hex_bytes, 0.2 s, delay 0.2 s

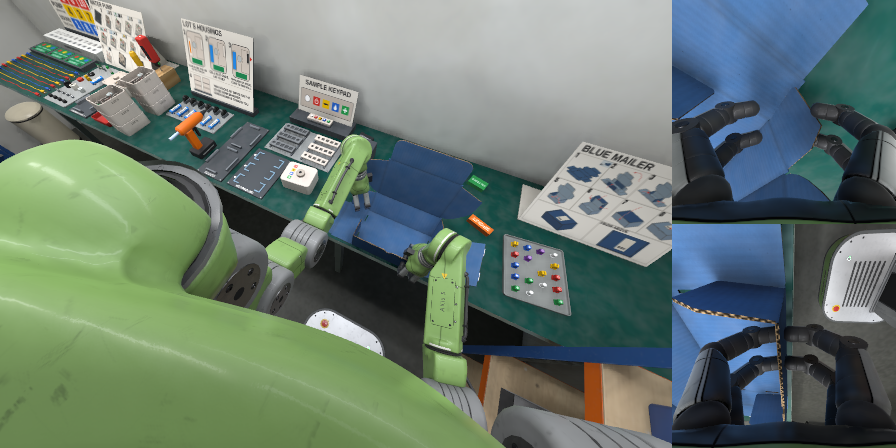R 236 721 229, -8 98 16, -46 11 -88, 0, tips 19 -7 129, 18 7 129, -18 7 129, -18 -8 129. L 90 717 489, 13 99 0, -16 2 99, 50, tips 18 34 130, 18 -32 131, -18 -32 130, -18 33 131. Base. Camera 764, 0 88 47, 100 0 0

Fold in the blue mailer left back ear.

8018058017EE80C7F8FFF8008008008008008008008008008008008008017328027AC83D4B8AF380F7EF8028008008008008008008007EF7F4800800800
